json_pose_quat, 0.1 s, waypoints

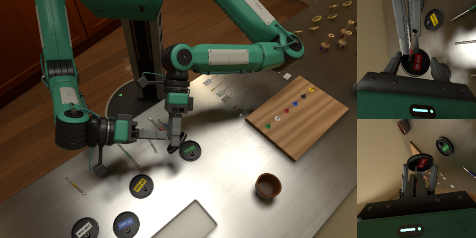R 619 203 145, -21 92 -34, -36 -40 -85, 5. L 611 234 119, 77 2 -64, -62 -20 -75, 66. Camera 927 276 696, -55 -5 -83, -9 100 0
{"right": {"position": [0.619, 0.203, 0.145], "rotation": [0.541, -0.814, 0.092, 0.192], "gripper": 0.005}, "left": {"position": [0.611, 0.234, 0.119], "rotation": [0.274, -0.704, 0.569, -0.323], "gripper": 0.066}}

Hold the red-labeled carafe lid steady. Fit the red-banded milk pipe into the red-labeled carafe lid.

{"right": {"position": [0.627, 0.223, 0.133], "rotation": [0.541, -0.814, 0.092, 0.191], "gripper": 0.000}, "left": {"position": [0.610, 0.233, 0.120], "rotation": [0.272, -0.705, 0.569, -0.324], "gripper": 0.056}}
